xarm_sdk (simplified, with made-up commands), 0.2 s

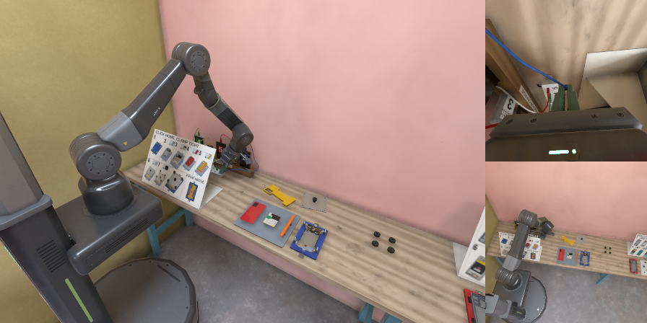R 541 -113 65, -14 42 -90, -99 -8 11, 5. Base. Camera -229 -712 711, 72 45 -52, 54 -84 2
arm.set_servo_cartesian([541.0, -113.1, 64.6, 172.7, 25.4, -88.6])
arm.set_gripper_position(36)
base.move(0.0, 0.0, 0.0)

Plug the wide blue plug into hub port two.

arm.set_servo_cartesian([537.4, -92.1, 72.6, 172.9, 16.4, -88.6])
arm.set_gripper_position(3)
base.move(0.0, 0.1, 0.0)
